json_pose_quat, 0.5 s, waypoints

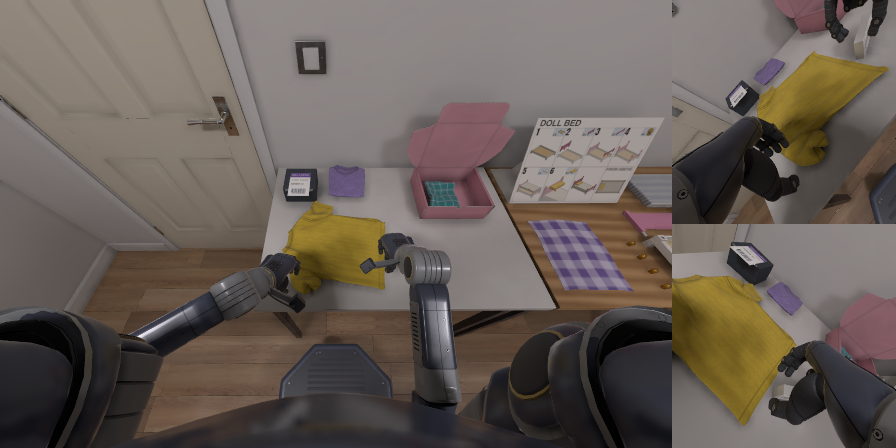R 389 -143 877, 0 0 -100, 100 7 0, 41, tips 15 19 124, 24 74 125, 7 75 125, -10 40 66, -22 39 59. L 330 127 866, -1 0 -100, -95 31 1, 43, tips 15 -18 124, 21 -76 125, 4 -76 125, -13 -76 122, -28 -78 109. Base. Head 0 56. Camera 103 0 1486, 56 0 -83, 0 -100 0
{"right": {"position": [0.389, -0.143, 0.877], "rotation": [0.001, 0.680, 0.733, 0.002], "gripper": 0.041, "thumb": [0.015, 0.019, 0.124], "index": [0.024, 0.074, 0.125], "middle": [0.007, 0.075, 0.125], "ring": [-0.010, 0.040, 0.066], "little": [-0.022, 0.039, 0.059]}, "left": {"position": [0.330, 0.127, 0.866], "rotation": [0.004, 0.588, -0.809, 0.000], "gripper": 0.043, "thumb": [0.015, -0.018, 0.124], "index": [0.021, -0.076, 0.125], "middle": [0.004, -0.076, 0.125], "ring": [-0.013, -0.076, 0.122], "little": [-0.028, -0.078, 0.109]}, "base": [0.000, 0.000, 0.000], "head": [0.000, 0.978]}

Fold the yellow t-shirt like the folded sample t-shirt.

{"right": {"position": [0.368, -0.122, 0.833], "rotation": [0.000, 0.750, 0.661, 0.000], "thumb": [0.015, 0.018, 0.124], "middle": [0.006, 0.075, 0.125], "little": [-0.021, 0.039, 0.059]}, "left": {"position": [0.346, 0.105, 0.830], "rotation": [0.001, 0.647, -0.762, -0.002], "middle": [0.004, -0.075, 0.125]}}
